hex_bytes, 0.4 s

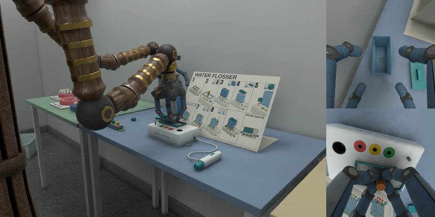R 34 291 1031, 7 99 9, -19 -8 98, 14, tips 0 -17 177, 17 0 178, 0 17 178, -17 0 178. L 83 214 1425, 51 82 -26, 20 -41 -89, 108, tips 0 64 179, 64 0 179, 0 -64 179, -64 0 179. Base. Camera 365, 0 23 97, 100 1 0

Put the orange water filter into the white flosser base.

800800800800800800E558007D680A83A80080F80082F80C7C8800812800800800800800800731800800800800800800800800800800800800800800800
